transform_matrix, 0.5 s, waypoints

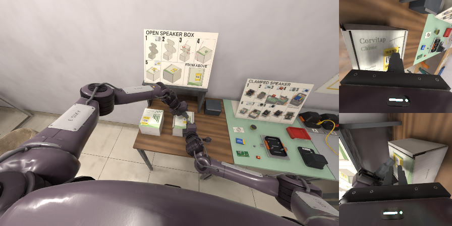R 530 -39 139, 89 15 -42, -42 -5 -91, 10. L 593 -28 128, 3 -61 -79, 3 -79 62, 0. Base. Head 10 52. Camera 132 12 745, 60 10 -79, 17 -99 0
right matrix: 0.159 -0.422 0.893 0.530 -0.987 -0.049 0.153 -0.039 -0.020 -0.905 -0.424 0.139; gripper: 0.010
left matrix: 0.999 0.034 0.027 0.593 0.043 -0.788 -0.615 -0.028 0.001 0.615 -0.788 0.128; gripper: 0.000
base: 0.000 0.000 0.000
head: 0.166 0.907

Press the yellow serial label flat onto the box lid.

right matrix: 0.443 -0.421 0.792 0.533 -0.894 -0.279 0.351 -0.119 0.073 -0.863 -0.500 0.199
left matrix: 0.998 0.048 0.033 0.581 0.058 -0.787 -0.614 -0.030 -0.003 0.615 -0.789 0.124
base: 0.000 0.000 0.001
